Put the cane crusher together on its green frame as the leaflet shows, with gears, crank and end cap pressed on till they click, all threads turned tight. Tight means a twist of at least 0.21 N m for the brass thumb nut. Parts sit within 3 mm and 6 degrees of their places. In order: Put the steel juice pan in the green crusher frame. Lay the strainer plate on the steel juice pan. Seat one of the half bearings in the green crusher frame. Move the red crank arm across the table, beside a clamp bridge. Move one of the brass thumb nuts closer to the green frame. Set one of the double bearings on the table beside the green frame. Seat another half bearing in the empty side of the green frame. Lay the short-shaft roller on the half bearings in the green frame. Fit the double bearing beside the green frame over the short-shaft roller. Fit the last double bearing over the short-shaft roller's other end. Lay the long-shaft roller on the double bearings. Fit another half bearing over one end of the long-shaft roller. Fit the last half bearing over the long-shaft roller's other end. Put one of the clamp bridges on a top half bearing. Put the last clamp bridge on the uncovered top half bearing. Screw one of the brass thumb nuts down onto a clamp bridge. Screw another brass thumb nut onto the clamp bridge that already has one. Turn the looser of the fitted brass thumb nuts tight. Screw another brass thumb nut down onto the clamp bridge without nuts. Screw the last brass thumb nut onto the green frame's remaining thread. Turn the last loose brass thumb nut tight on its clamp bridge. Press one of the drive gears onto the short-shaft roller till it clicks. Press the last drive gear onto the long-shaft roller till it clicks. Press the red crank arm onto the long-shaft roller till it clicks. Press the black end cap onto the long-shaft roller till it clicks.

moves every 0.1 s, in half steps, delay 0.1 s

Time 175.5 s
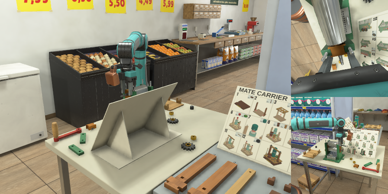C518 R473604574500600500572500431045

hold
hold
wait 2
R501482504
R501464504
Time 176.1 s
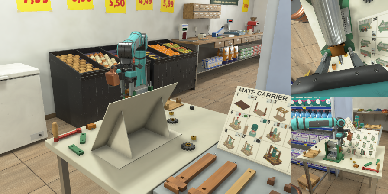C518 R473604574500600500572500431058

R501438504
R501418504
R494416503
R483428497
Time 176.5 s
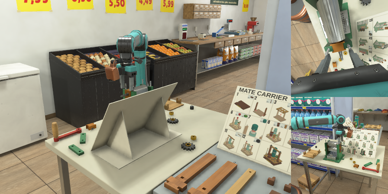C518 R473595575500600500572500431058

R466462491
R448496486500500500508
R425534480
R403554474500498500500
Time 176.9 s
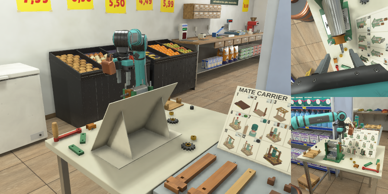C518 R468590573500600500572500431066

R383558468500488500500
R375550467500474500500
R379550468499446501500
R390558471498420501500
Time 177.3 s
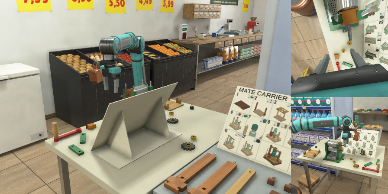C518 R451599568500600500577500436066

R405576474500398503500
R417592477501386502500
R425604481501380502500
R432610484500378500500
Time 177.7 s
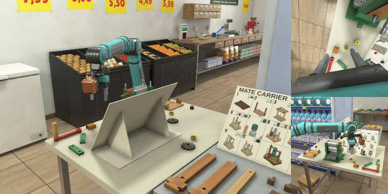C518 R436611563500600500599500484066

R437610485500380500500
R443608487500386500500
R454588488500406500500
R466564494498430499500
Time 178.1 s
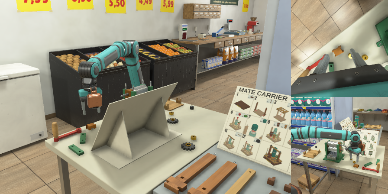C518 R426628560500600501589500546066

R481536496498458499500
hold
hold
hold
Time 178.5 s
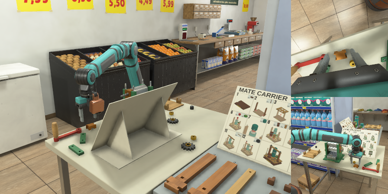C518 R422635559500600500575500566066

hold
R500496503
R500498503
R501508501
R501522501
R501540499
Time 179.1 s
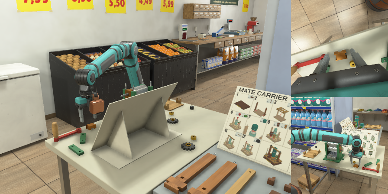C518 R422636559500600500575500566066

R500548500
R501544501
R501534501
hold
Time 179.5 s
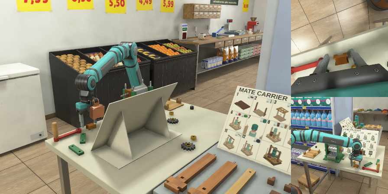C518 R422643559500600500575500566066

R501508501
hold
R500498503499500501460
R500496503499500501460
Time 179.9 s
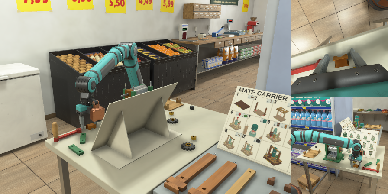C518 R422645559500600500575500566063

R500496503499500501460
R500496503500500500490
R500494503500500500490
R501486501500500500490
R501474501
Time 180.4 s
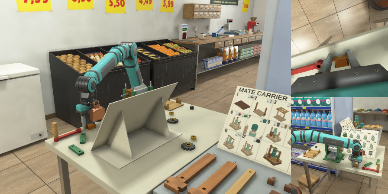C518 R422645559500600500575500566045

R501454501
R500438503
R502436504
R502446504
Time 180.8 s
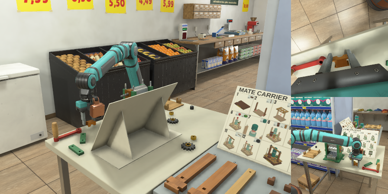C518 R422639559500600500575500566045

hold
R501480501
hold
hold
